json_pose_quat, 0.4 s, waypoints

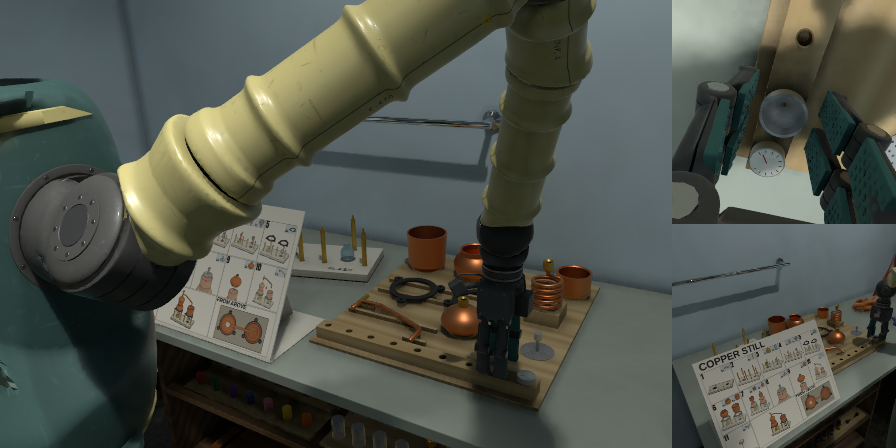R 574 -456 825, -1 1 -100, 100 5 -1, 46. Camera -267 -781 1397, 74 58 -34, 60 -80 -6
{"arm": {"position": [0.574, -0.456, 0.825], "rotation": [0.007, -0.689, -0.725, 0.002], "gripper": 0.046}}

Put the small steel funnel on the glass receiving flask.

{"arm": {"position": [0.574, -0.456, 0.824], "rotation": [0.006, -0.688, -0.725, 0.001], "gripper": 0.006}}
